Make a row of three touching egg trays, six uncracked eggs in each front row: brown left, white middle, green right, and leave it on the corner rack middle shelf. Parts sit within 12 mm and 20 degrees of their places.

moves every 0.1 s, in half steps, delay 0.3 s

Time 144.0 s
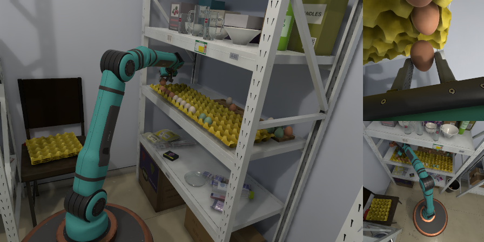C523 R477605668467571562412500453040

R498526498
hold
hold
hold
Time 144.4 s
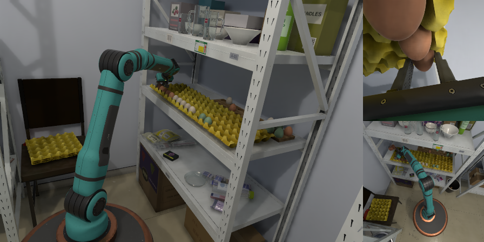C523 R474615668467571562412500453040

R498496496500500500513
hold
hold
hold
R500492498
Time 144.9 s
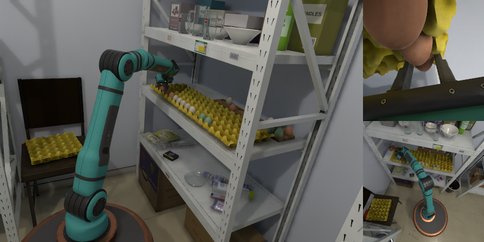C523 R474616669466571562412500453044

R498474498
R503452494500502500500
R526442480500512500500
R554448463500524500500
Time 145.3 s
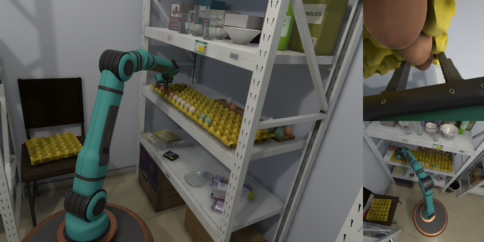C523 R474616668466571562412500453053

R581466445500534500500
R595484435500540500500
R601494429500542498500
R603498427500542498500
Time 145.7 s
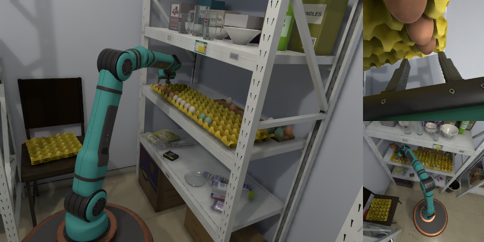C523 R480607664472571565408499461053

R603498427500544498500
R603498427500544498500
R603498427500544498500
R603500427500544498500
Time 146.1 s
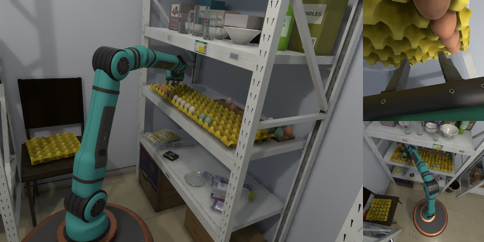C523 R498606652490571570401499486053

R603498425500544498500
R603498425500544500500
R604498423498544500500
R604498423498544498500
